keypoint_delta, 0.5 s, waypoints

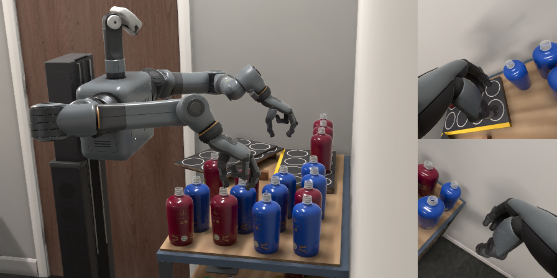R 56 527 1338, 0 100 0, 98 0 -21, 40, tips 17 18 124, 26 75 125, 6 75 124, -13 40 67. L 230 557 1869, 0 100 1, -100 0 -6, 41, tips 17 -18 123, 26 -75 124, 6 -75 125, -13 -40 67. Base. Camera 803, -1 29 96, 100 3 0

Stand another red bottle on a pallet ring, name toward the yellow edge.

R500500500t500500500i500500500m500500500r500500501 L407522407512500533486500467t500501500i500500500m500500500r500500499 B500500500
